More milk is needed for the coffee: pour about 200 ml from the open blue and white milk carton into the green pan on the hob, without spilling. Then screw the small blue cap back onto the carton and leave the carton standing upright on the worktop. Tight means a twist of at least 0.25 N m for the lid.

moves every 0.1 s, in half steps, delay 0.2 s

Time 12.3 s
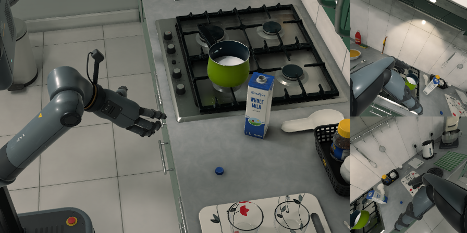C544 R475732502533560573573532440096t517487622i529606624m506607625r482607621e375755464 L454730658551551431420498440096t517513622i529394624m506393625r482393621e346768691

hold
R500502500 L500502500
R500510500e500510500 L500510500e500510500
R500520500e500522500 L500520500e500522500
R500530500e502532500 L500530500e502532500
R500538500e500538500 L500538500e500538500
R500548500e496544502 L500546500e496544498
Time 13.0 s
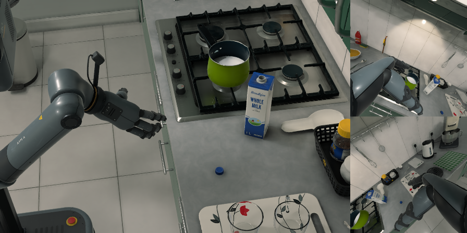C544 R475735502533560573573532440096t517487622i529606624m506607625r482607621e375759464 L454733658551551431420498440096t517513622i529394624m506393625r482393621e346772691

R500552500e494546501 L500552500e492546495
R500548500e496546502 L500550500e494544497
R500544500e500544500 L500544500e498542500
R500542500e500542500 L500542500e500542500
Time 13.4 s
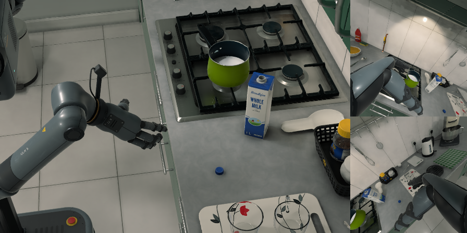C544 R475745502533560573573532440096t517487622i529606624m506607625r482607621e374768464 L454744658551551431420498440096t517513622i529394624m506393625r482393621e345781690

R500538500e502540500 L500538500e502540500
R500540500e500540500 L500540500e500540500
R500538500e500538500 L500538500e500540500
R498538500e500538500 L498538500e500540500
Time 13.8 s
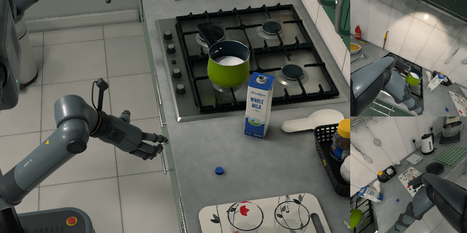C544 R475754502533560573573532440096t517487622i529606624m506607625r482607621e374777464 L454753658551551431420498440096t517513622i529394624m506393625r482393621e345790690

R498536500e500538498 L500536500e502538502
R500540500e500540500 L500540500e500540502
R500540500e502540500 L500540500e500540500
R500542500e500542500 L500542500e500542500
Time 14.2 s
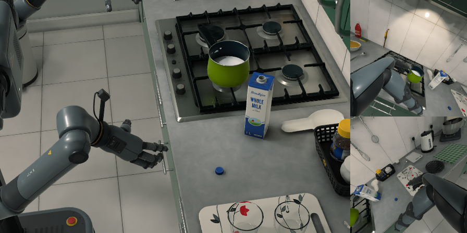C544 R474763502533560573573532440096t517487622i529606624m506607625r482607621e374786464 L454761658551551431420498440096t517513622i529394624m506393625r482393621e345799690

R500542500e500542500 L500542500e500542500
R500540500e500540500 L500540500e500542500
R500540500e500540500 L500540500e500540500
R500538500e502540500 L500538500e500538502
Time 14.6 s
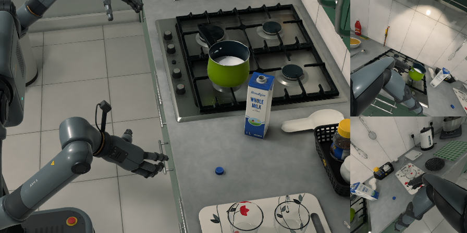C544 R475772502533560573573532440096t517487622i529606624m506607625r482607621e374795464 L454770658551551431420498440096t517513622i529394624m506393625r482393621e345808690

R500540500e500540500 L500540500e500540502
R500540500e500540500 L500540502e500542500
R500540500e500540500 L500540500e500542500
R500540500e500540500 L500540500e500540500
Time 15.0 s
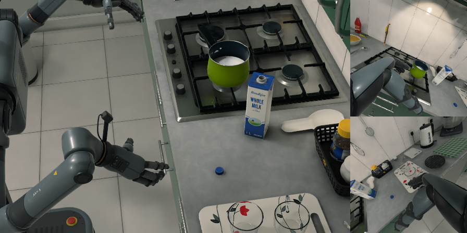C544 R475780502533560573573532440096t517487622i529606624m506607625r482607621e374803464 L454779658551551431420498440096t517513622i529394624m506393625r482393621e345816690

R500534500e502536498 L500534500e504538504
R500524500e506532497 L500524500e509532507
R500514500e506520497 L500514500e508520505
hold
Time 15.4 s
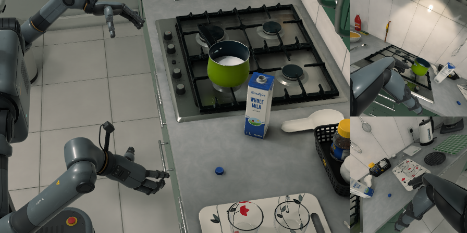C544 R475788502533560573573532440096t517487622i529606624m506607625r482607621e375811464 L454787658551551431420498440096t517513622i529394624m506393625r482393621e346824691

hold
L498500500
hold
hold
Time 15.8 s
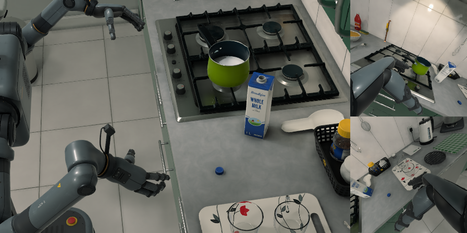C544 R475789502533560573573532440096t517487622i529606624m506607625r482607621e375812464 L454788658551551431420498440096t517513622i529394624m506393625r482393621e347825691

L507500495500498500500
L515500485
L529498475500496500500
R500500500 L542498464500492500500
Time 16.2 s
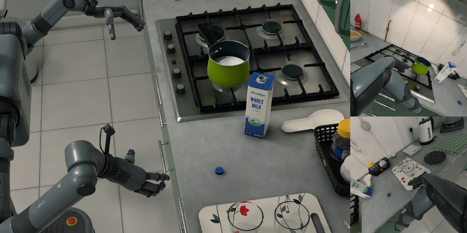C544 R475789502533560573573532440096t517487622i529606624m506607625r482607621e375812464 L455787657552551431421498439096t517513622i529394623m506393625r482393621e348825692

L557496451500488498500
L566496442500486498500e587480512
L572494437500486498500e602480504
L577494433502486500500e611478493
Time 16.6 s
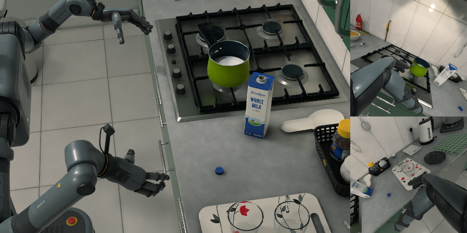C544 R475789502533560573573532440096t517487622i529606624m506607625r482607621e375812464 L465787649556551435425498434096t517513622i529394623m506393625r482393621e362821695

L577494433502486500500e612478481
L575494433500484498500e608482468
L575494431500484498500e604484458
L577494431500486498500e601478451
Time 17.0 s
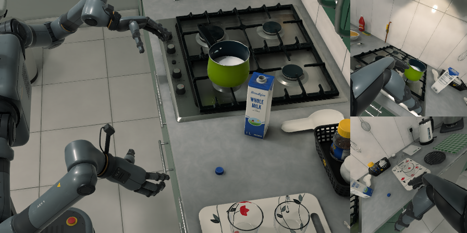C544 R475789502533560573573532440096t517487622i529606624m506607625r482607621e375812464 L482786635562551441432498427096t517513622i529394623m506393625r482393621e385816692

L577496431500486498500e594456461
L575496431500486500500e587432472
L575494431500486500500e585418468
L575494435502486498500e578416459
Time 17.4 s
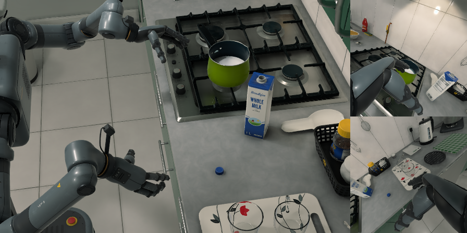C544 R475789502533560573573532440096t517487622i529606624m506607625r482607621e375812464 L499785621569550448440499420096t517513622i529394623m506393625r482393621e406807684

L577498435502486498500e571418453
L576504437500486500500e564422444
L578516445500488500500e554426441
L575526453500492500500e542436444
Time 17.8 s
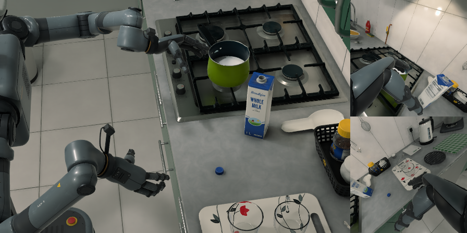C544 R475789502533560573573532440096t517487622i529606624m506607625r482607621e375812464 L516784607574550456449500414096t517513622i529394623m506393625r482393621e421790674

L572536465500496500500e531446449
L569544472500498500500e525452450
L560544480e521458450
L548540486e516470461
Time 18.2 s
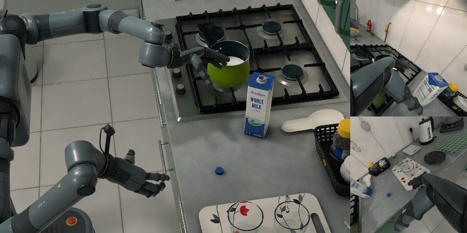C544 R475789502533560573573532440096t517487622i529606624m506607625r482607621e375812464 L532790598577550460454500411096t517513622i529394623m506393625r482393621e429777662

L533530491e509484469
L519520494e506494480
L508508497e505494490
L502504498500500500500
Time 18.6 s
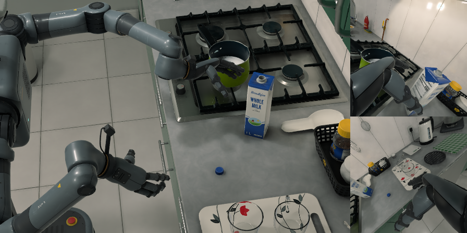C544 R475789502533560573573532440096t517487622i529606624m506607625r482607621e375812464 L542797595577550460454500411096t517513622i529394623m506393625r482393621e431773655

L500500500
hold
hold
hold
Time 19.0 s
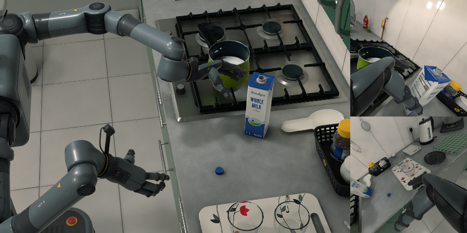C544 R475789502533560573573532440096t517487622i529606624m506607625r482607621e375812464 L542798595577550460454500411096t517513622i529394623m506393625r482393621e432773654

L510506499500502500500t500498501i500501501m500501500r500502500
L522514498500504500500t500493502i500504501m500502500r500504500e506494484
L537524491500504500500t500499500i500501500m500501500e508486463
L548530482500504500500t500490502i499507502m500507500r501506500e512488439
L551532475t500497500i500504500m500502500r500502500e512494419
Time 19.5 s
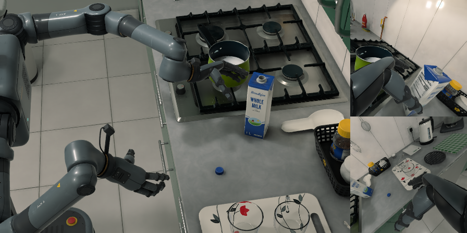C544 R475789502533560573573532440096t517487622i529606624m506607625r482607621e375812464 L545800595576550459453500412096t517509623i529397624m506394625r482396621e433772650

L549530473t500495500i499506500m500505500r500505500e503504408
L540522476t500499500i500501500m500501500r500504500e499510409
L530520481t500492501i500503501m500504500
L521512486t499500500i500501500m500504500
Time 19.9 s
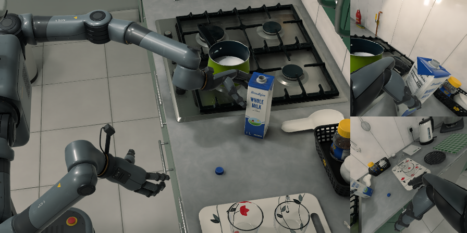C544 R475789502533560573573532440096t517487622i529606624m506607625r482607621e375812464 L556807590575550458451499413086t517503624i528403625m506399625r483401621e434772632

L513510493t500501500
hold
L500502500
hold
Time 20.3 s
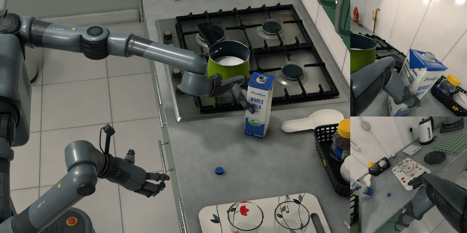C544 R475789502533560573573532440096t517487622i529606624m506607625r482607621e375812464 L560810587575550458451499413082t517502624i528404625m506403625r483403621e432774620

Lt500498500i500503500m500503500r500503500
Lt500493500i499508500m500508500r501508500
Lt500489500i499512500m500512500r501512500
Lt500490500i499512500m500512500r501512500
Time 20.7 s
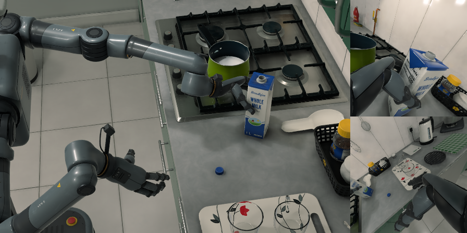C544 R475789502533560573573532440096t517487622i529606624m506607625r482607621e375812464 L560810587576550458451500413080t517502624i528406625m506405625r483405621e432774620

Lt500503500i499511500m500511500r501511500
Lt500492500i500504500m500499500r500502500
Lt501478500i500507500m500500499r500501500
Lt502467497i499510499m500501499r500497500
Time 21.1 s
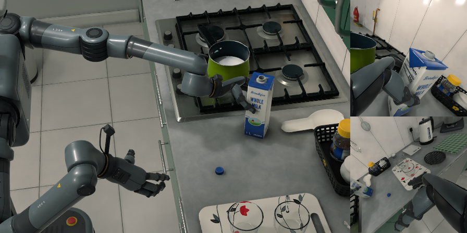C544 R475789502533560573573532440096t517487622i529606624m506607625r482607621e375812464 L561810587576550458452500413066t517499624i527417625m506417625r484419621e432774620

Lt502471497i499513499m500505499r500503500
Lt502472496i499517498m500508499
Lt502474497m500509499
hold
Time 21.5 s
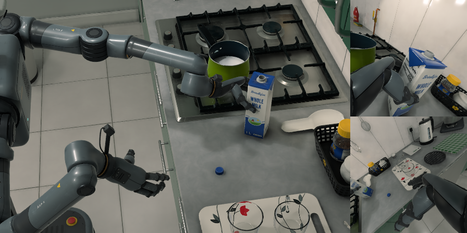C544 R475789502533560573573532440096t517487622i529606624m506607625r482607621e375812464 L560810587576550458451500413063t517492624i527413625m506414624r484415621e432774620

Lt502473497
hold
L500494500
L500484502
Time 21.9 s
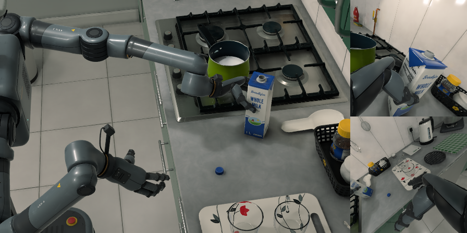C544 R475789502533560573573532440096t517487622i529606624m506607625r482607621e375812464 L560810587575550458451499413062t517493624i527415625m506415624r484416621e432774620

L497468506498500500500
L489452513494500501500
L477436526487500507500
L466426541481498510500
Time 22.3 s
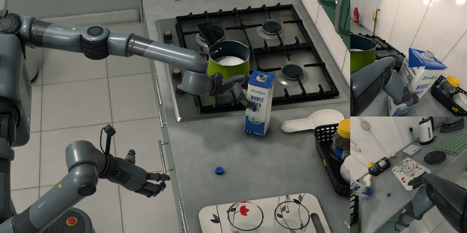C544 R475789502533560573573532440096t517487622i529606624m506607625r482607621e375812464 L560806588575550457452498412062t516493624i527415624m506415624r484416621e433771627

L457430552477496512500
L450442560472496515500t504472497i499516499
L446456563468496517500
L444468565466496517500
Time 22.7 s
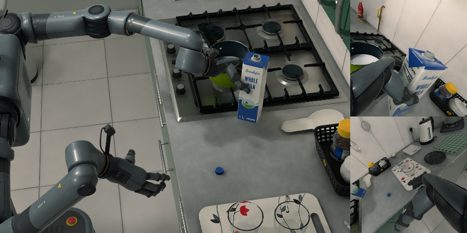C544 R475789502533560573573532440096t517487622i529606624m506607625r482607621e375812464 L553793597573549452454482413062t515493624i527415624m506415624r484416621e432764649

L439480567464496517500
L439484567464498517500
L442490561464498519500t505473497
L447498553464498519500
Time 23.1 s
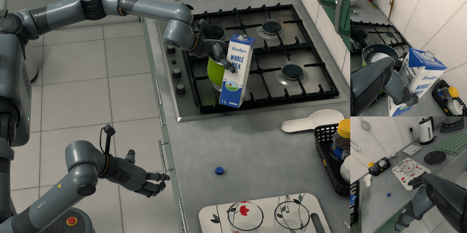C544 R475789502533560573573532440096t517487622i529606624m506607625r482607621e375812464 L540787610569545443461457419062t516493624i527415625m506415624r484416621e425765670

L456510536464498517500
L468520519464498517500
L478522500464498517500
L485520491464500515500
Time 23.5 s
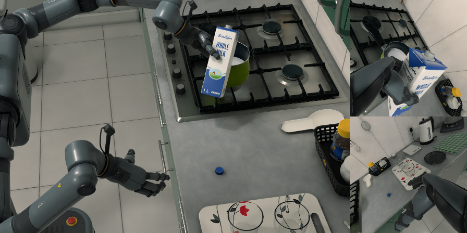C544 R475789502533560573573532440096t517487622i529606624m506607625r482607621e375812464 L530789620565537434469433432062t516493624i527414625m506415624r484416621e418769682

L491510485467500513500
L493502487473500513500
L495494491479500510500t506473497
L494494495487500505500
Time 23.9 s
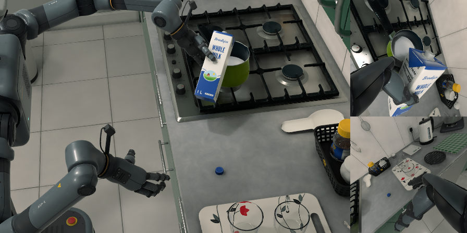C544 R475789502533560573573532440096t517487622i529606624m506607625r482607621e375812464 L527792617562527427478416450062t516493624i527414625m506415624r484416621e417775683

L496494498494500501500
L498496500496502502500
hold
hold
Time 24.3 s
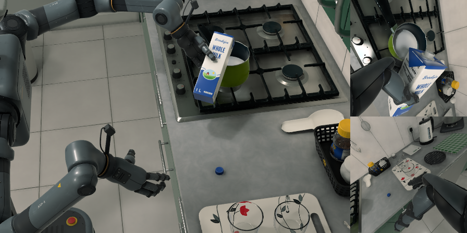C544 R475789502533560573573532440096t517487622i529606624m506607625r482607621e375812464 L527791616561524424481412456062t517493624i527414625m506415624r484416621e417776683

hold
hold
hold
L496496500
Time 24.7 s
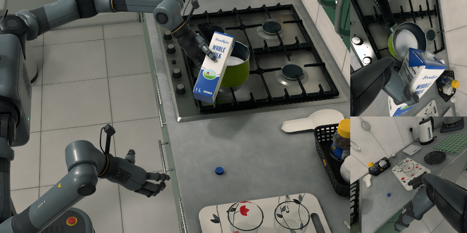C544 R475789502533560573573532440096t517487622i529606624m506607625r482607621e375812464 L527791616560524424481412457062t517493624i527414625m506415624r484416621e417776683

hold
hold
hold
L504500498483498506500
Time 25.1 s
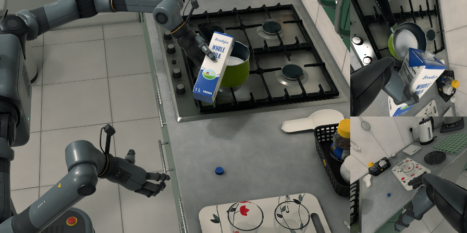C544 R475789502533560573573532440096t517487622i529606624m506607625r482607621e375812464 L527791616560524424481412457062t517493624i527414625m506415624r484416621e417776683

L508502497471498513500
L505502494466500515500
L499500494466500515500
L495494493466500515500
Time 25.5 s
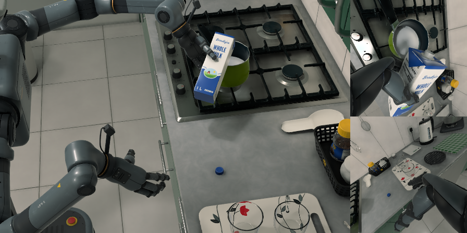C544 R475789502533560573573532440096t517487622i529606624m506607625r482607621e375812464 L528792616560518422486406468062t517493624i527414625m506415624r484416621e418780682

L494490495466500515500
L496494498467500513500t501471496i499519498m500510499
L498502498469500513500
L498504500481500508500
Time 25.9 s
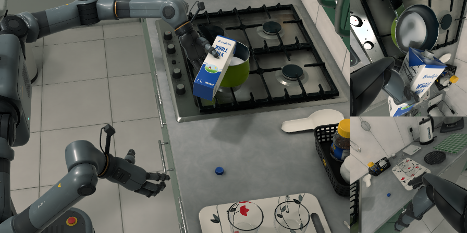C544 R475789502533560573573532440096t517487622i529606624m506607625r482607621e375812464 L527790615558505419497400492062t518493624i527414625m506415624r484416621e418785681

hold
hold
hold
hold
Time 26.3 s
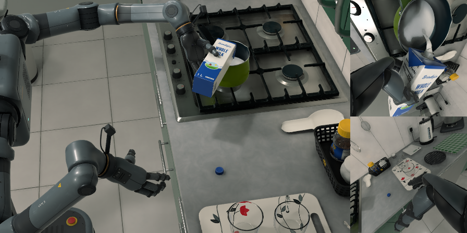C544 R475789502533560573573532440096t517487622i529606624m506607625r482607621e375812464 L527791615558498419502400503062t516493624i527414625m506414625r484416621e418788680

hold
hold
hold
hold
